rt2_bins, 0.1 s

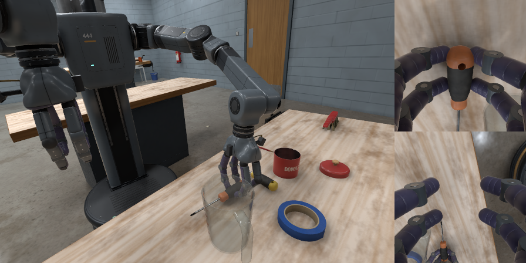R 662 -210 265, 0 0 -100, -100 7 0, 48, tips 22 -33 176, 22 33 176, -22 33 176, -22 -34 176. L 773 175 34, 0 -10 -99, 100 -8 0, 19, tips 22 18 174, 22 -20 175, -22 -23 175, -22 22 175. Camera 1136 -190 454, -78 49 -40, 56 82 -8

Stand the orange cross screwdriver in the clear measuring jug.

0 128 128 128 128 128 128 175 128 128 128 128 128 128 128 128 128 128 128 128 128 128 146 134 127 123 248 128 128 128 128 128 128 128 128 128 128 129 129
